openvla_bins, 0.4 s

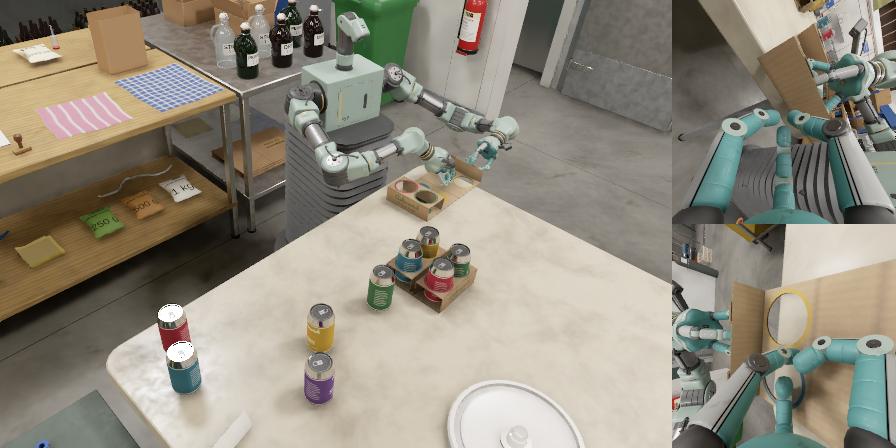R 423 -175 1964, 70 46 55, -69 63 35, 20, tips 0 15 138, 17 9 109, -17 10 109. L 506 -216 2032, -67 65 -35, -18 -60 -78, 11, tips 0 13 147, 12 -7 147, -12 -7 147. Base. Camera 2012, 5 -78 -63

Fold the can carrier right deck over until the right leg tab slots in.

104 141 104 128 128 128 22 128 113 138 128 128 128 128 128 128 114 158 137 116 120 137 19 128 128 128 128 128 128 128 128 128 128 128 128
